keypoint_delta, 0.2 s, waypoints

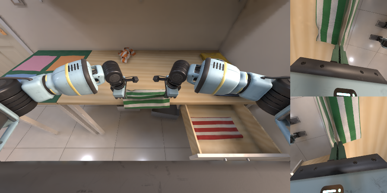R 125 450 366, -7 98 19, -1 -19 98, 2. L -119 452 360, 7 98 18, 0 18 -98, 3. Base. Head 0 52. Camera 1304, 0 78 62, 100 0 0

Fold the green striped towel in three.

R500503517500499501500501492 L500504517500499501500501492 B500500500
